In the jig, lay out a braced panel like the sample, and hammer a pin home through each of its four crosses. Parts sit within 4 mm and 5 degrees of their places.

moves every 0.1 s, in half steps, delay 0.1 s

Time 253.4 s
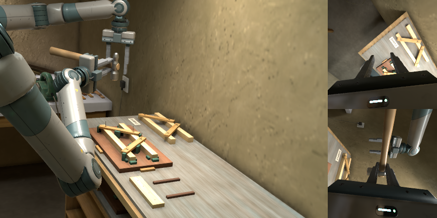C516 R456571625538492592503401490024e456622496 L457587667500600500600500495060e373535660

R478868448449500520500e441568372
R490664473476500510500e476526444
R501396506513500495500e520480537
R515212530538502488500e555438613
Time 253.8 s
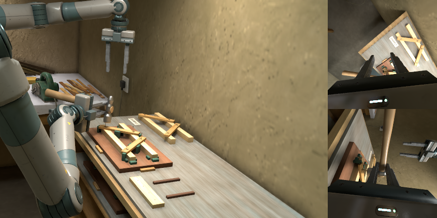C516 R454611619538510592509401507025e448632480 L457586666500600500600500495060e373535660

R517128542554500480500e561418645
R505326513527500490500e527462566
R491592479488500506500
R481812454457500519500
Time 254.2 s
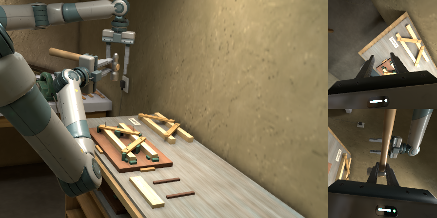C516 R456572625538492592503401490024e456622496 L457587667500600500600500495060e373535660

R478868448448500522500
R487664474476500510500e475528443
R501396506513500495500e522480535
R515212530538500488500e557438609
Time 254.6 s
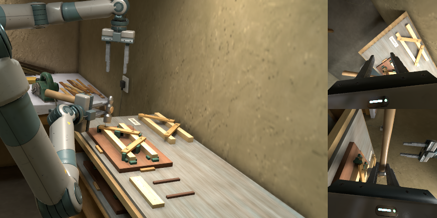C516 R454611619538511592509401508025e447632480 L457586666500600500600500495060e373535660

R518128540554500480500e563418643
R505326513527500490500e528462564
R491592479489500505500
R481812454457500519500
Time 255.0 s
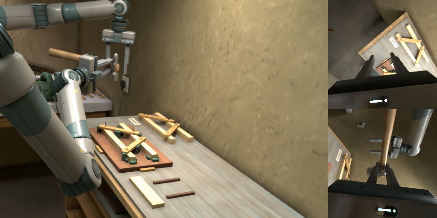C516 R456572625538492592503401490024e456622496 L457587667500600500600500495060e373535660

R478868448449500523500
R487664474477500511500e473528444
R503396507513500495500
R517212532536500487500
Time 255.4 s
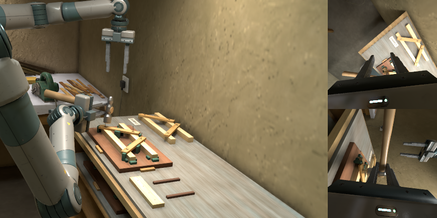C516 R454611619538510592509401507025e447632479 L457586666500600500600500495060e373535660

R518128540553500481500
R505324513527500490500e530462565
R489592477489500505500e484524457
R481812454458500517500e450568378
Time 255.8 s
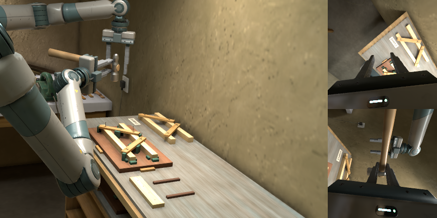C516 R456572625538492592503401490024e455623496 L457587667500600500600500495060e373535660

R478868448450500521500e441566372
R490664473477500511500e473528444
R500418503510500497500e515486528
R506352512515500496500e530472554
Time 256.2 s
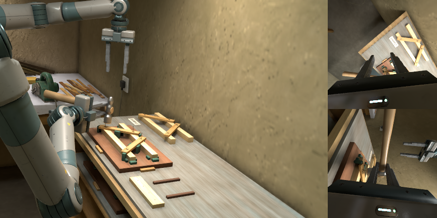C516 R454611620538510592509401507025e448632479 L457586666500600500600500495060e373535660

R505358513519500494500e524476549
hold
hold
hold
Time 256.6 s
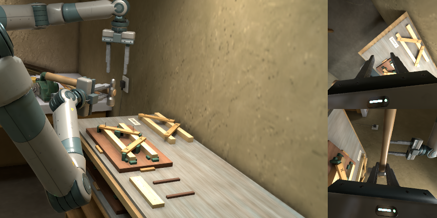C516 R455594622538503592507400500024e451629486 L457587667500600500600500495060e373535660

hold
hold
hold
hold
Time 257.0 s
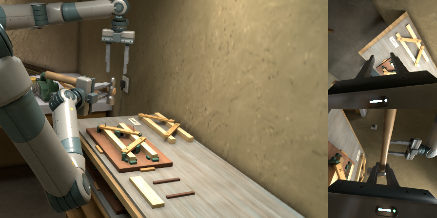C516 R455593622538502592507400500024e451629486 L457587667500600500600500495060e373535660

hold
R505354511523500492500
R508260520538500485500
R501376508519500494500e517474549
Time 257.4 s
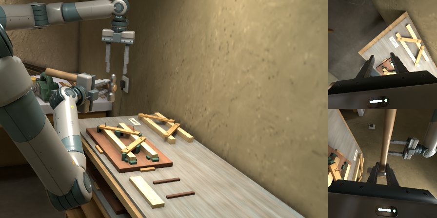C516 R455584623538497592505400494024e452628487 L457587666500600500600500495060e373535660

R490612483485500507500e481526454
R482822460456500520500e447568378
R479872450449500523500e440566371
R488664472477500511500
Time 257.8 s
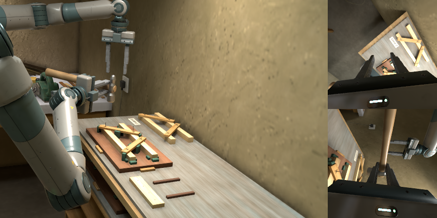C516 R454599622539504592508400501024e451628487 L457587667500600500600500495060e373535660

R502396504513500495500
R516210529538502488500e554442610
R518128540553500481500
R505326513526500491500
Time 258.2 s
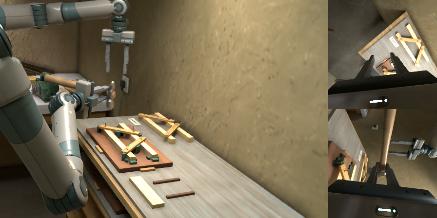C516 R455588623539499592506400496024e450630485 L457587667500600500600500495060e373535660

R490592480489500505500
R481812454458500517500e447568378
R478868448449500520500e441564372
R488664472476500510500e478524445
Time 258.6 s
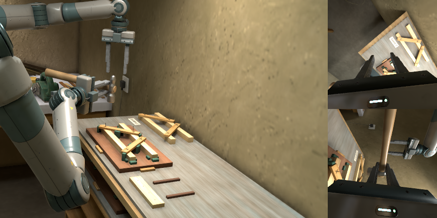C516 R454599621539504592508400501024e450629487 L457587667500600500600500495060e373535660

R501396506513500495500e520480537
R515210530538500488500e556442611
R518126540553500481500e564420644
R505324513526500491500
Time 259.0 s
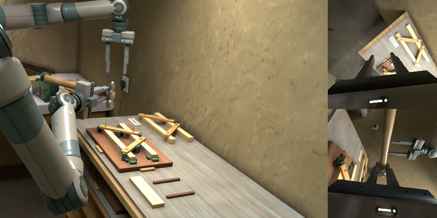C516 R455588623539499592506400496024e450630485 L457587667500600500600500495060e373535660

R491592479488500506500
R481814454457500519500
R478868448450500521500e441566372
R488662472479500509500e476526444
